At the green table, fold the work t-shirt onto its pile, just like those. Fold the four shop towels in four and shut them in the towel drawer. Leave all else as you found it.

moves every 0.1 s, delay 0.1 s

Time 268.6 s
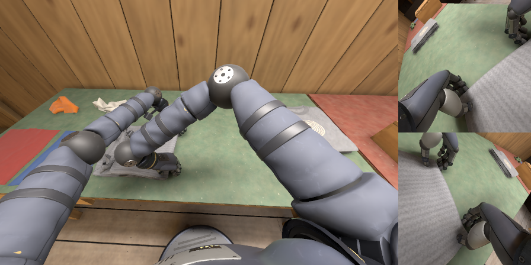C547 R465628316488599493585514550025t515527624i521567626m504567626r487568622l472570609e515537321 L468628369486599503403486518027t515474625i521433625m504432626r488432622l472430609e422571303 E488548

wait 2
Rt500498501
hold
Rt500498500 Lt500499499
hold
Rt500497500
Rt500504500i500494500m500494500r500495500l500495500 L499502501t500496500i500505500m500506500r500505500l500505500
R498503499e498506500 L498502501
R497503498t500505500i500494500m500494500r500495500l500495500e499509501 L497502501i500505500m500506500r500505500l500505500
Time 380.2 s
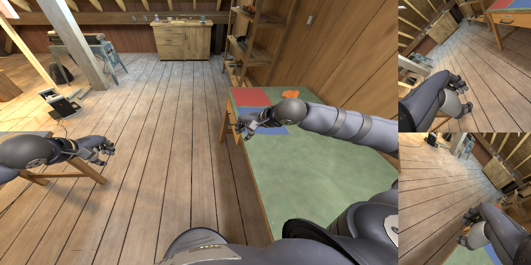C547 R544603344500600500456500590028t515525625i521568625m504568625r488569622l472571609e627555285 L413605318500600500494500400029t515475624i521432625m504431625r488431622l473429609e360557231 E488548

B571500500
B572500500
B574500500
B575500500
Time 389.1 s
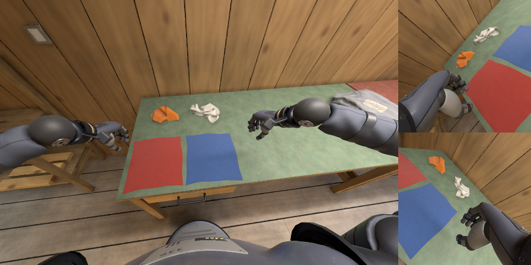C550 R559602337500600500469500595028t515525625i521568625m504568625r488569622l472571609e633554267 L426605329500600500480500402029t515475624i521432625m504431625r488431622l473429609e361556250 E496551

hold
hold
hold
hold
hold
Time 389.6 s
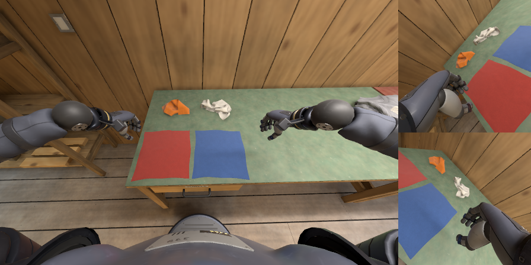C552 R566602333500600500475500597028t515525625i521568625m504568625r488569622l472571609e635553258 L433604335500600500473500404029t515475624i521432625m504431625r488431622l473429609e363556260 E500552

R499502505500501500500t500502500r500498500l500498500 L508501505r500502500l500502500
R498504511500502500500t500507499i500497500m500498500 L516503510500499500500t501494499i500503500m500501500
R497508517500502500500t500502500i500498500 L525506516500498500500t500498500i500502500m500502500
R496510521500503500500 L530509521500497500500t501492499i500503500
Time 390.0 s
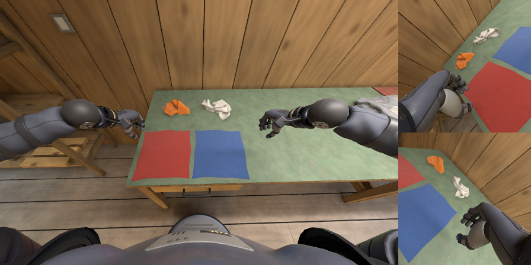C551 R566603336500600500477500597023t515529624i521567625m504567625r488567622l472569609e634554260 L437605338500600500474500403025t515473624i521433625m504432625r488433622l473431609e364557265 E500552

R495512522500503500500t500498500 L533511522t500501501i500500501
R496513521500503500500 L533511521500498500500t500494499i500504499m500502499
R496514520500503500500 L532512520500498500500t499503501i500499500m500501500
R495515520500503500500 L532514519500497500500i500499500
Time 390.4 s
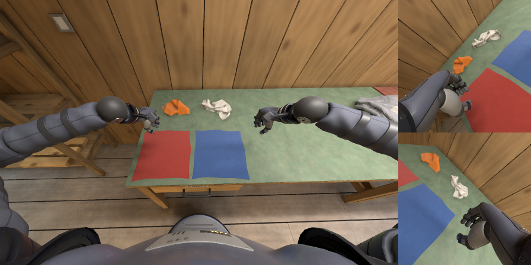C552 R564608345500600500481500598024t515528624i521566625m504566625r488567622l472569609e631558268 L451610346500600500477500403019t515469624i521436625m504434625r488433622l473431609e373564281 E500552

R495517520500503500500 L532516519m500499501e527512530
R496519521501503500500 L531518520501498500500e527511527
R496520520501502500500 L530518520
R496521519500502500500 L529520518500499500500
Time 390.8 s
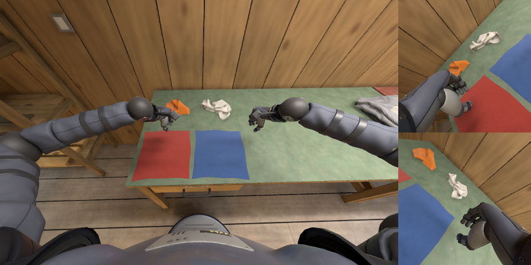C552 R562616354500600500486500599024t515527624i521566625m504566625r488567622l472569609e627562276 L464617355500600500480500402024t515472624i521434625m504434625r488433622l473431609e384569294 E500552

R496521518500502500500 L529520518500499500500
R496522518500502500500 L528522518501498500500
R496523518 L528523518
R496524518501501500500e489509513 L527524517
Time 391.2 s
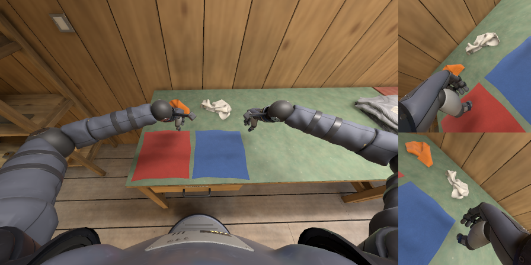C552 R560627363500600499488501599024t515527624i521566625m504566625r488567622l472569609e622568283 L478627364500600500482500402024t515472624i521434625m504434625r488433622l473431609e400577304 E500552

R496526517501501500500 L526524517
R496526516 L526525517
R497527515 L526526517e531509510
R497527516 L525526516
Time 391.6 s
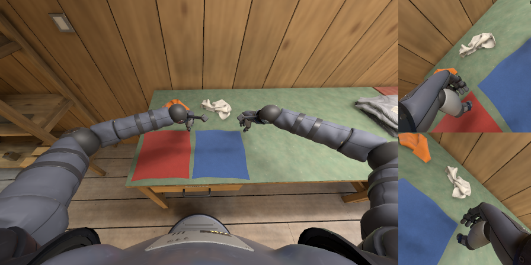C552 R558636369500600500489500599024t515527624i521566625m504566625r488567622l472569609e618571287 L488636370500600500482500402024t515472624i521434625m504434625r488433622l473431609e410581307 E500552

R497529514 L523528515
R497530512 L520531513
R498530508 L513531509
R499528505 L506528504
